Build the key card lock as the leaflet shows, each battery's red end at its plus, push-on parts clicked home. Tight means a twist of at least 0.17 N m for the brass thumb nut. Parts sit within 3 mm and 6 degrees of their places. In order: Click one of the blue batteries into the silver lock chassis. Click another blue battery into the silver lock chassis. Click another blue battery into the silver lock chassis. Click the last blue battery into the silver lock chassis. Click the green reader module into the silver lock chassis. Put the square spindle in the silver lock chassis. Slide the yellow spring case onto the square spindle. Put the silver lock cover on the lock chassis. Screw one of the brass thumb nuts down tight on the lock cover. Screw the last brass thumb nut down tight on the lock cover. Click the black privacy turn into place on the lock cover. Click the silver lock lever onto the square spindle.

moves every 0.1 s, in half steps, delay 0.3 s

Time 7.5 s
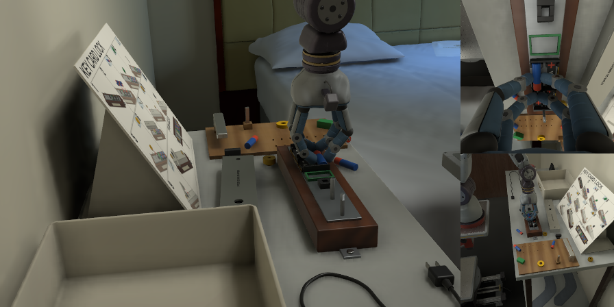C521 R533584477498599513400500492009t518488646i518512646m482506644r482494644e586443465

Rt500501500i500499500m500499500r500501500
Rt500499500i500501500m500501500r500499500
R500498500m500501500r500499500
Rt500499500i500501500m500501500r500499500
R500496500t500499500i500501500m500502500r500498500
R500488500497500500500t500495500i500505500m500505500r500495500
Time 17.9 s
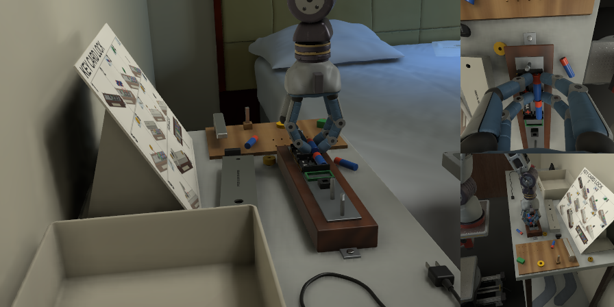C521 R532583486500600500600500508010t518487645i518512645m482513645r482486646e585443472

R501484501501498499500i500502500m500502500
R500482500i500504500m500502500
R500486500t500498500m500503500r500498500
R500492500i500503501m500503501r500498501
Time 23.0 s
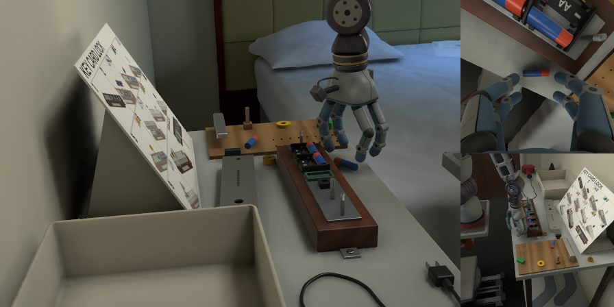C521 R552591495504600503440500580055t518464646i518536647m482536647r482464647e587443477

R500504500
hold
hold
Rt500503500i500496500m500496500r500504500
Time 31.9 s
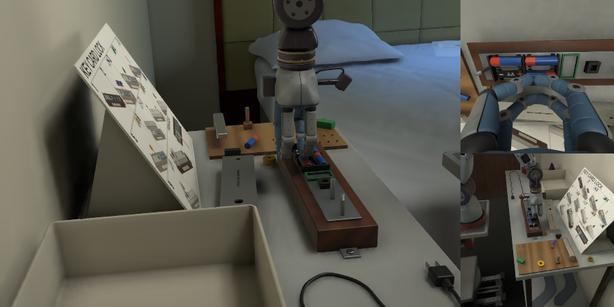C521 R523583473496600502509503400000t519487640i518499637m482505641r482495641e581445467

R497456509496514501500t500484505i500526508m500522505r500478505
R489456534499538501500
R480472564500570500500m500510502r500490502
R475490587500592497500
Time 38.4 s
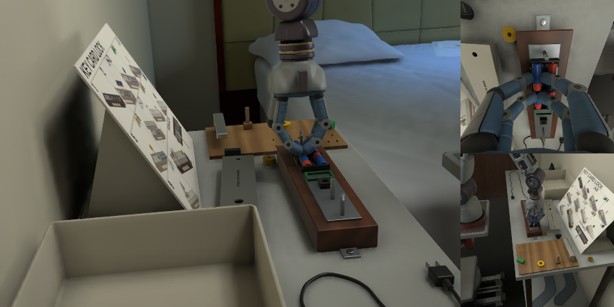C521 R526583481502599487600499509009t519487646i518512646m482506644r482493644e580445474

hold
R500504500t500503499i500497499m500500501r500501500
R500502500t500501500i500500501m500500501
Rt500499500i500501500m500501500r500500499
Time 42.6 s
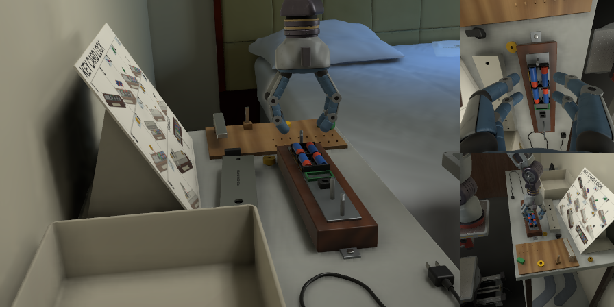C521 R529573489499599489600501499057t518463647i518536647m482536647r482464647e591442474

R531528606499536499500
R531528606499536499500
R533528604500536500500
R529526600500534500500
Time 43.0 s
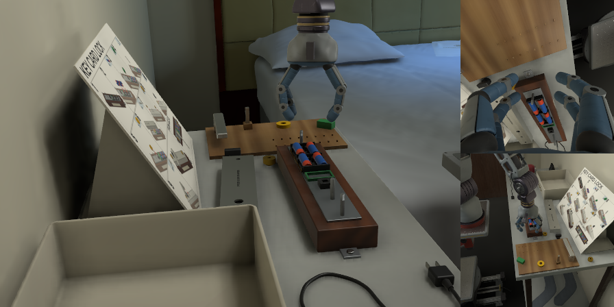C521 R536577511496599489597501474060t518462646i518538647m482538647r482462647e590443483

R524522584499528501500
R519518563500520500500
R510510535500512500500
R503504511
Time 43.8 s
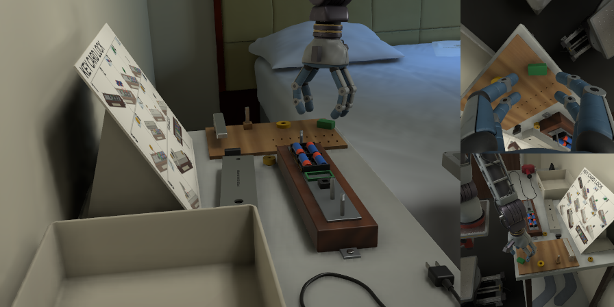C521 R545585542492599488581500442060t518462646i518538647m482538647r482462647e588450502

R501532499t500508500i500491500m500491500r500509500
R500526500t500510500i500489500m500489500r500511500
R500516500t500511500i500489500m500488500r500512500
R500508500t500504500i500495499m500494499r500506499
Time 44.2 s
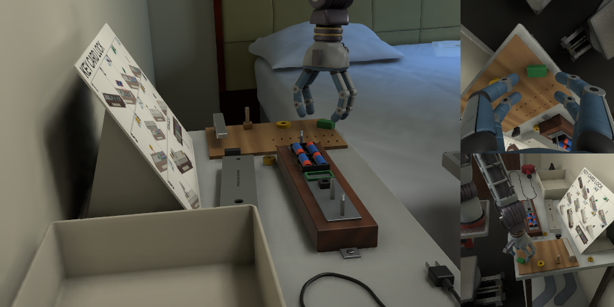C521 R545587541492599489581500442057t518464646i518536647m482537647r482464647e587451504

R500504500t500511497i500484495m500484495r500516495
R500504500t501500500i500499500m500498500r500502500
Rt500506498i500492498m500493498r500507498
Rt500515496i500480494m500485495r500515495
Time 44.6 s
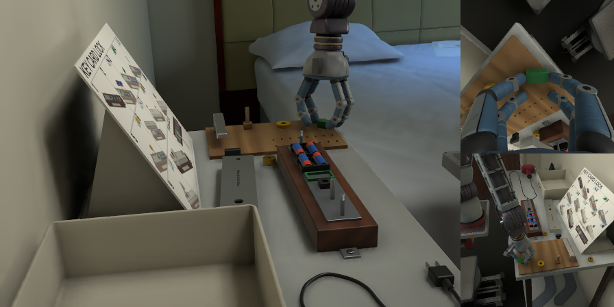C521 R545591541492599489581500442034t518475647i518525647m482525647r482476647e585452506

Rt500523491i500468486m500473487r500527487
Ri500469487m500479490r500521490
R500498500t500519493i500474490m500492497r500508497
R500478497500498500500t500513496i500482495m500500501r500500501
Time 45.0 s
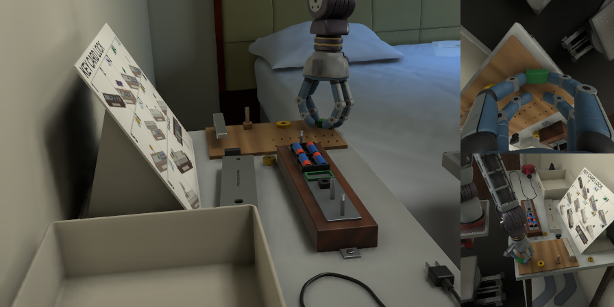C521 R545591541492599489581500442031t519476646i518524646m482514644r482486644e585452506

R498454487500496500500t500510498i500486497m500503503r500497503
R492442456501490499500t500507499i500489498m500506503r500494503
R487444424501482499500t500506499i500491498m500507503r500493503
R486458400500476500500t500505499i500493498m500507502r500493502
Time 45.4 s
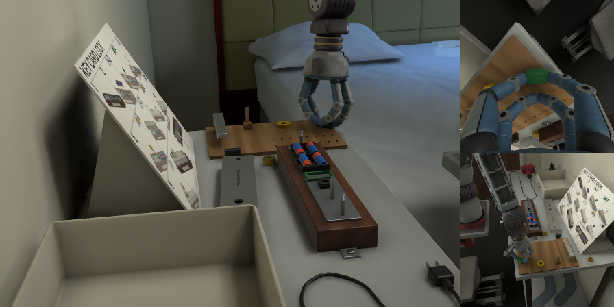C521 R545590541492599489582500442030t519477646i518523646m482506641r482494641e586452505

R484474390499474501500t500504499i500494499m500506502r500494502
R482486383499472499500i500495499m500505501r500495501
R482488383499472499500t500504499
R482488383497472500500t500503499i500496499m500503501r500497501
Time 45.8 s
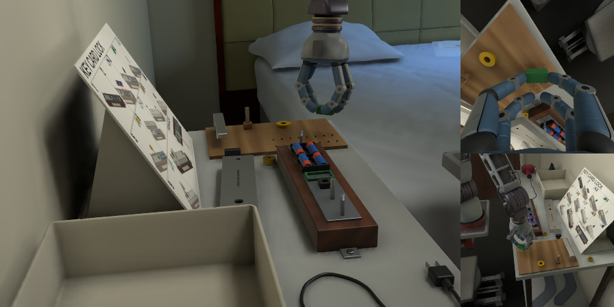C521 R543579527493599489588501452032t519476647i518524647m482513645r482487645e591445491

R482488383497472500500
R482488383497472500500
R482488383497472500500i501496499m500501500r500499500
R482488383496472501500i501496499
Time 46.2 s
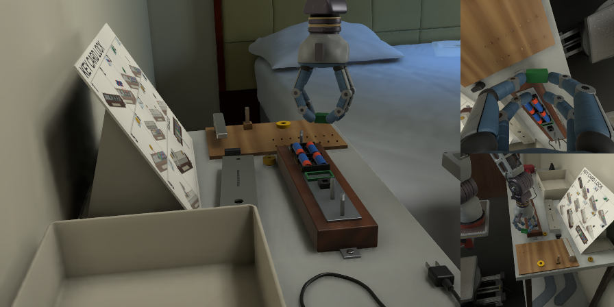C521 R539576503496599488596500471032t519476647i518525647m482518646r482482646e594442479

R482492383496472501500i501496499m500501500
R481504387496474501500i501496499
R483520397497476500500i501496499
R488538429497484500500i501495499m500499500r500501500
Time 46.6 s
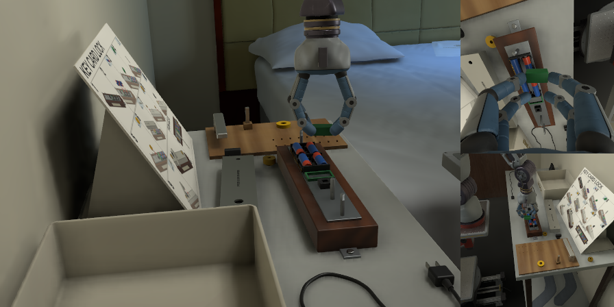C521 R535574478499599486600500491033t519476647i518525647m482519646r482481646e596440470

R492544462499492501500t500504499i501494499
R497532486i501494499
Ri501495499
Rt500503499i501495499
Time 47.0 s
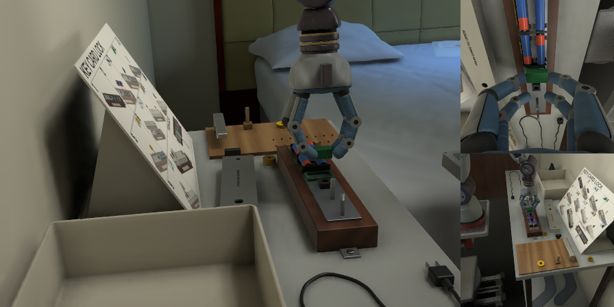C521 R532577458501599485600500508033t519476647i518525647m482520646r482481646e590441465

Ri501496499m500501500r500499500
R499500501499500499500i501496499
R499502501496500499500i501496499
R497504500493500496500i501496499
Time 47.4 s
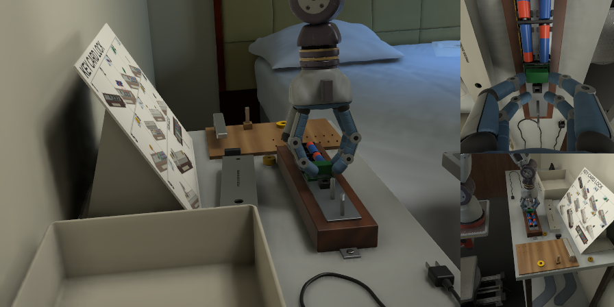C521 R532581456501599485600500509033t519476647i518525647m482519646r482482646e587442464

R499506499t500504499i501494498m500499499r500501499
R500508500i501493498m500497499r500502499
R500506500t500505499i501492498r500503499
R499506501t500507498i501491497m500496499r500504499
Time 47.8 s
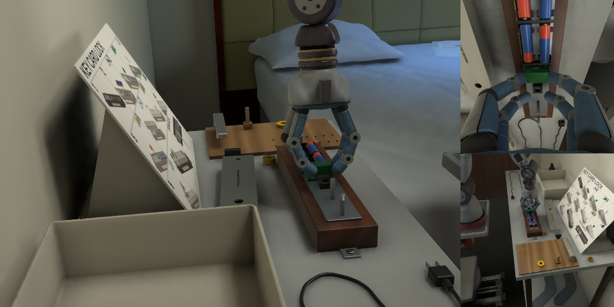C521 R532581456502598482600499509033t519476647i518525647m482520646r482481646e585443465

Ri501490497m500496499r500504499
Rt500506499i501492498m500499500r500501500
Rt500504499i501493499m500501501r500499501
Ri501494499m500503501r500497501
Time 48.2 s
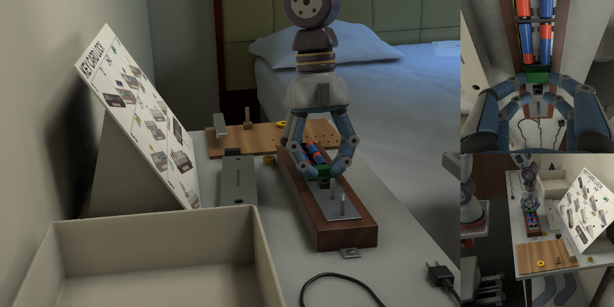C521 R532583456503598482600499509032t519476647i518524647m482517645r482483645e584444465

Rt500503499i501496499r500498500
R500502500t500501500i500498500m500500499r500500499
Rt500499500i500500499m500498499r500501499
R500504500i500500499m500499500
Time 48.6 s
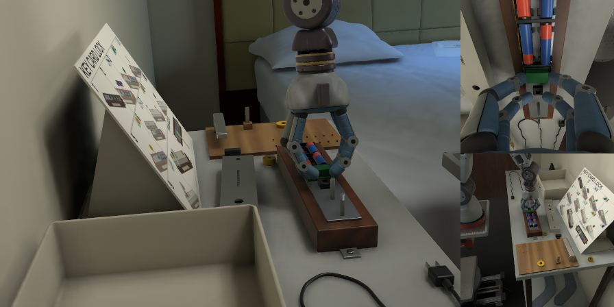C521 R532583456503598482600499509032t519477647i518525647m482516646r482484645e584444465

Rt500499500i500501500m500501500r500499500
Rt500499500
R500498500t500497500i500503500m500503500r500497500
Rt500494500i500506500m500510501r500490501
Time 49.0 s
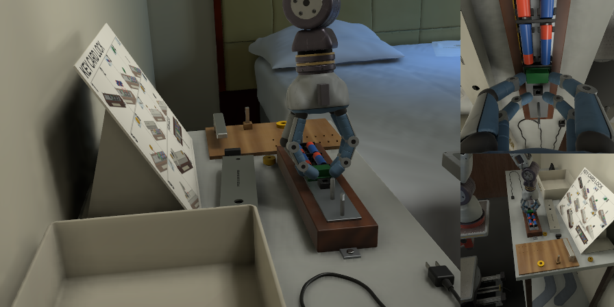C521 R532583456503598482600499509034t519475647i518526647m482516645r482484645e583444465

R500494500t500495500i500505500m500511501r500489502
R501490499506498503500t500498500i500502500m500509501r500491502
R503486500510498504500i500499500m500506501r500494501
R503486500
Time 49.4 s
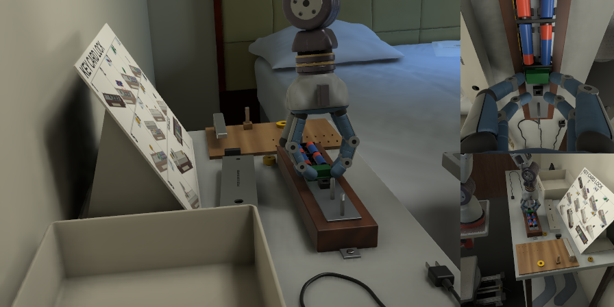C521 R532583456503598482600499509041t519472647i518529647m482520645r482480645e583444465

R500486500
hold
R500496500
hold
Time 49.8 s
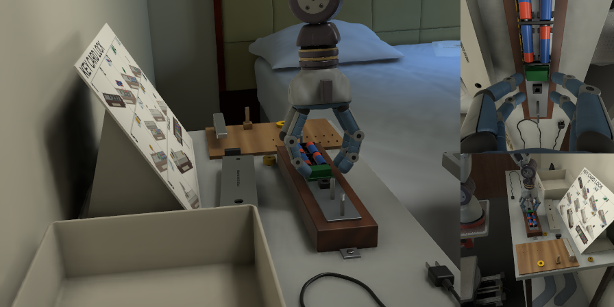C521 R532581456501599486600500510045t519470647i518530647m482529647r482471647e587442464

hold
Rt500505500i500496500m500496500r500504500
Rt500508500i500493500m500493500r500507500
Rt500510500i500490500m500490500r500510500
Rt500511500i500489500m500489500r500511500
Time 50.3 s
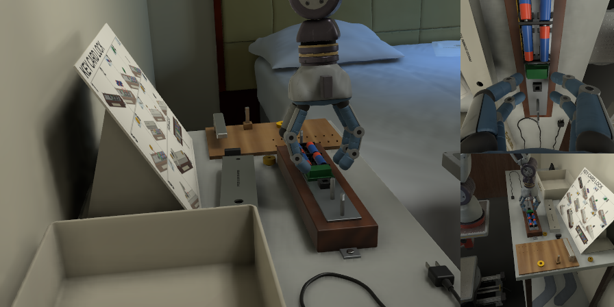C521 R532580456501599486600500510044t519470647i518530647m482530647r482470647e588442464

Rt500506500i500488500m500488500r500512500
Rt500506500i500494500m500495500r500505500
Rt500504500i500495500m500495500r500505500
Rt500510496i500489495m500489495r500511495
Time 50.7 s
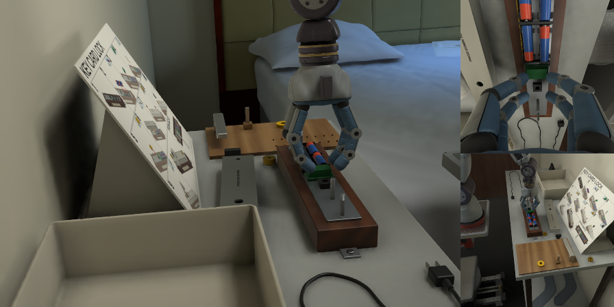C521 R532580456501599486600500510024t519481647i518521647m482520647r482479647e588442464

Rt500502500i500498500m500498500r500502500
hold
R500506500
R500516500t500499500
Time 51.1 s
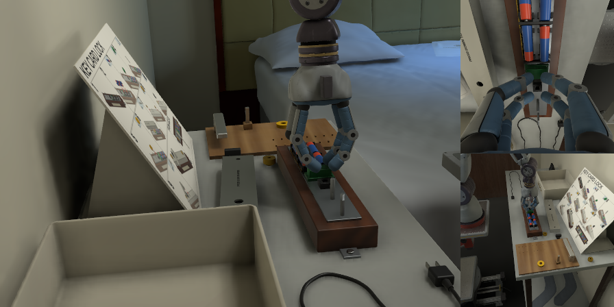C521 R532580456501599486600500510007t519489646i518511646m482511646r482489646e588442464

R501524499
R501532499500500500500t500499500
R501536496
R501538496i500500501m500498499r500502499
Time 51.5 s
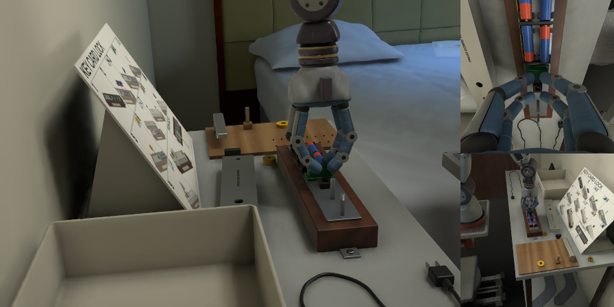C521 R532580456501599486600500509007t519489647i518512646m482512647r482488647e587442464

R503538497t500504499i500492498m500490496r500510496
Rt500510496i500482494m500481491r500519491
Rt500518492i500471487m500472484r500528484
Rt500520490i500470483m500469479r500531479
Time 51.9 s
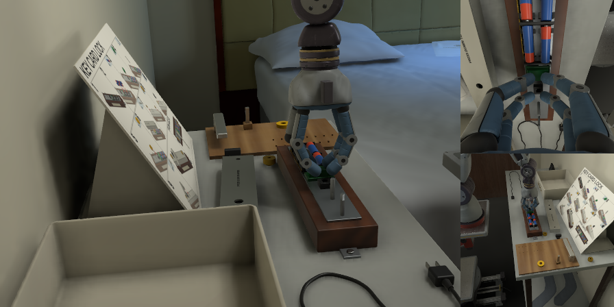C521 R531581456500599488600501509008t519490645i518514644m482512647r482488647e586442463

Rt500518492i500474485m500471480r500530480
R513518498t500515494i500478488m500475483r500526483
R513498501t500502500i500494497m500491494r500509494
R510478504t500487504i500513503m500512501r500488501
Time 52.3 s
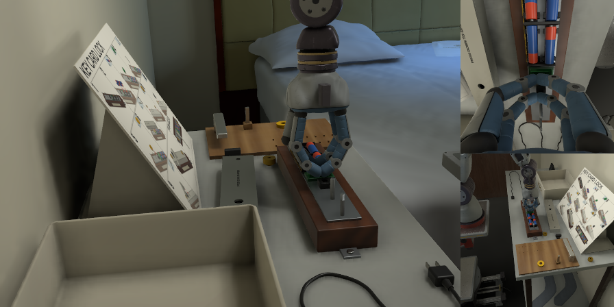C521 R530582456499599489599503510000t518494641i518504641m482505644r482495644e586443463

R502460510t500482504i500521505m500519503r500481503
R491456530499502499500
R480466564503502500500
R469482592
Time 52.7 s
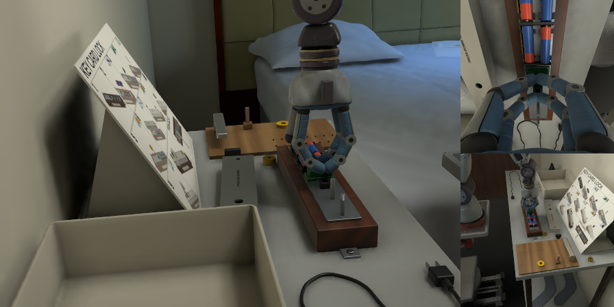C521 R532580456501599487600501510000t518491643i518506642m482507643r482493643e588442464

R466496607506500500500i500501500r500498500
R465506611506500500500
R465506611507500501500
R464508612507502501500
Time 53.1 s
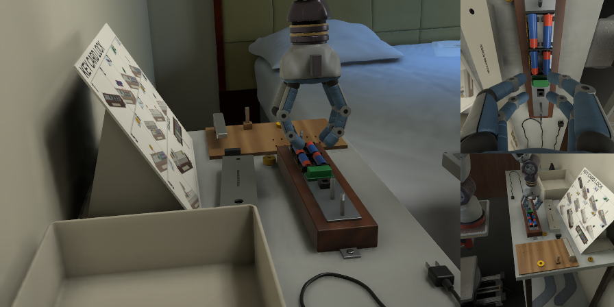C521 R528573468500599488600501509033t518475646i518524647m482524647r482477647e591441467

R465508611507502501500
R465508611506500500500
R465508611508500500500
R465508611
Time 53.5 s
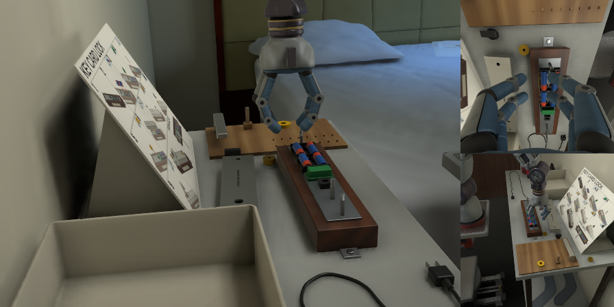C521 R521574492500600491600500508033t518475646i518524647m482524647r482476646e584444476

R465508611507500501500
R465508611507500501500
R465508611507502501500
R469506601506502500500
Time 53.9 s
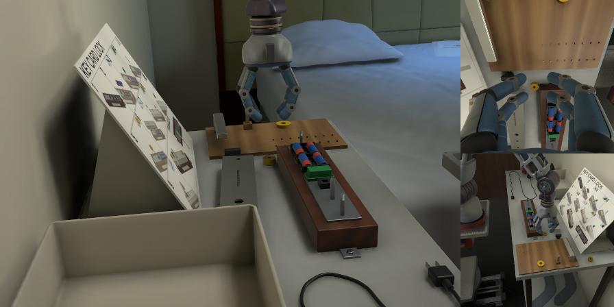C521 R514576515500600495600500508033t518475646i518524647m482524647r482476646e576449486

R473506582506500500500
R483504555504500501500
R492502526
R497500506
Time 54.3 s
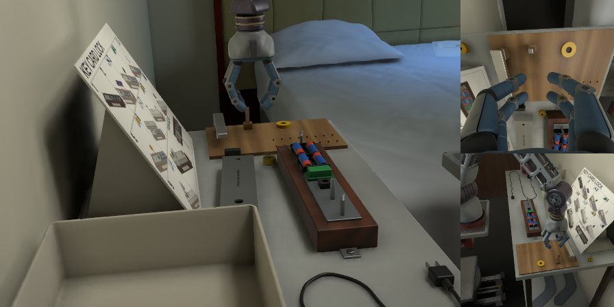C521 R508577538500600499600500507033t518475646i518524647m482524647r482476646e569456497

hold
hold
R500514500t500503500i500496500m500497500r500503500
R500526500t500505500i500495500m500495500r500505500
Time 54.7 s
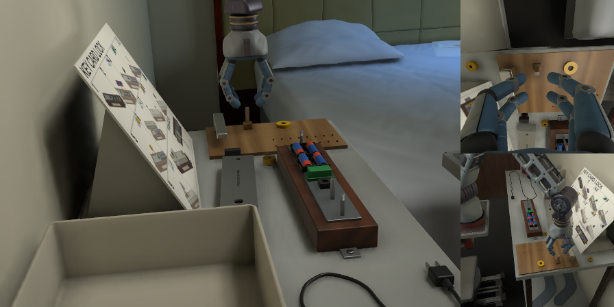C521 R505578546500600501600500507033t518475646i518524647m482524647r482476646e567459501

R500530500i500495500m500495500
R500524500t500504500i500495500m500495500r500505500
R500518500t500504500i500495500m500495500r500505500
R500510500t500504500i500495500m500495500r500505500
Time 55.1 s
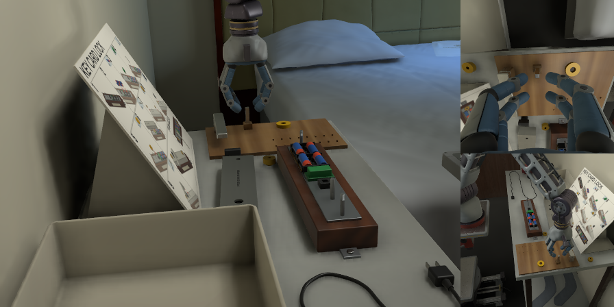C521 R505581546500600501600500507026t518479646i518521647m482521647r482479647e566460502

Rt500504500i500495500m500495500r500505500
R500502500t500504500i500495500m500495500r500505500
Rt500504500i500494500m500495500r500505500
Rt500504500i500494500m500495500r500505500
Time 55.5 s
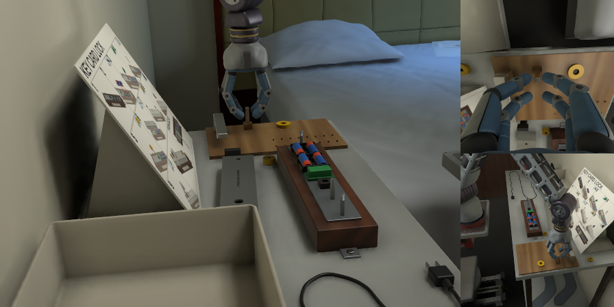C521 R505584546500600501600500507015t518484646i518515647m482515647r482484647e565462503

Rt500504500i500494500m500495500r500505500
Rt501500500i500499499m500495500r500505500
Rm500495500r500505500
Rt500509496i500486494m500489495r500510495
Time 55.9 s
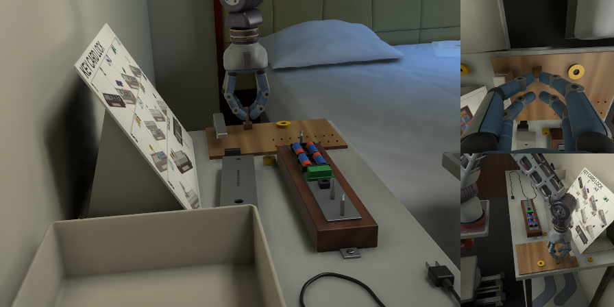C521 R505585546500600501600500507006t518488647i518510647m482509647r482490647e565462503

R500498500t500518492i500475487m500479487r500521487
R500496500t500523488i500467481m500471480r500529480
R500492500
R500478500t500522488r500528482
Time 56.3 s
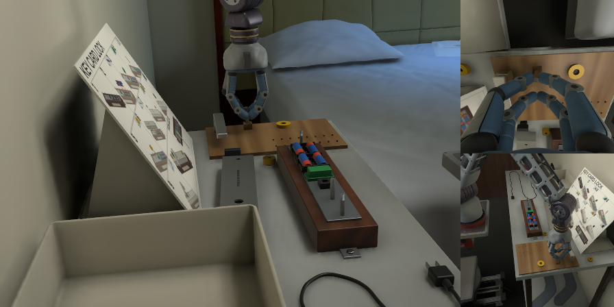C521 R505585546500600501600500507003t519489646i518508646m482505646r482494646e565462503

R501462499
R508458480497490500500
R515462456497478500500
R526470425500464500500
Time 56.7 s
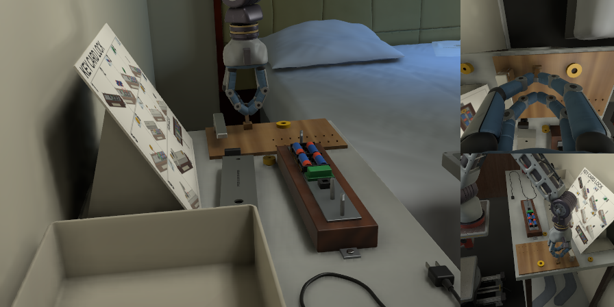C521 R505581546500600501600500507002t519490646i518507646m482504645r482495645e565461502

R532480400500452500500
R541488386499446499500
R542490385497444500500
R540490383497444500500
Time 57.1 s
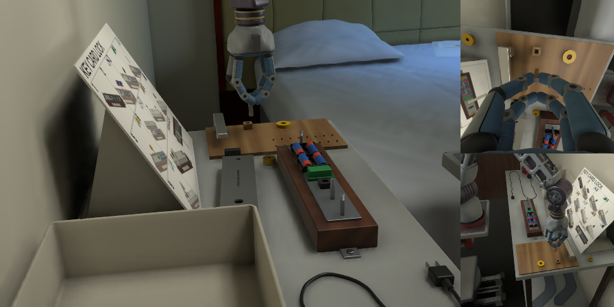C521 R509574534499600500597500526002t519490646i518507646m482504645r482495645e571455496

R540490383497444500500
R540490383497444500500
R542488385497444500500
R540490383497444500500
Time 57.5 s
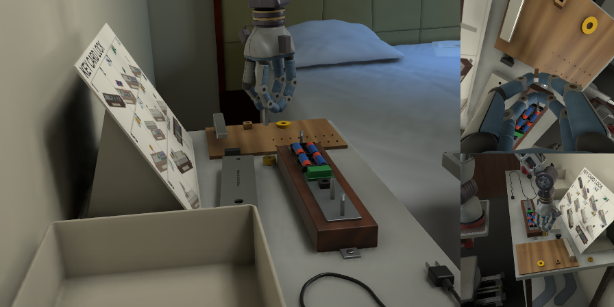C521 R517572510500600499578501562002t519490646i518507646m482504645r482495645e580447483

R540490383497444500500
R539490385497444500500
R539490385496444501500i501469481
R538496386496444501500i501469481
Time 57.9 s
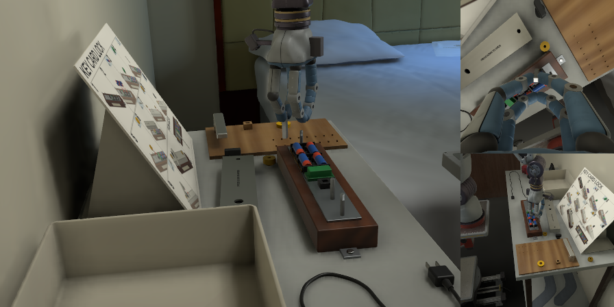C521 R526570485500600498547502588002t519490646i518507646m482504645r482495645e590442472

R536506393497448500500i501469481
R528520419497462500500i501469481
R518530450497476500500i501469481
R508524477497490500500i502469481
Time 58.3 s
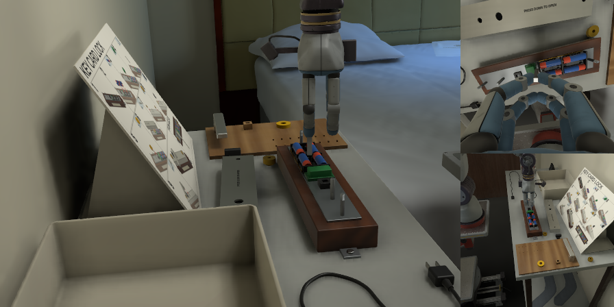C521 R533569461500600497508503600002t519490646i518507646m482504645r482495645e599439464

Ri502469481
Ri502469481
Ri502469481
R497500500500498500500i502469482
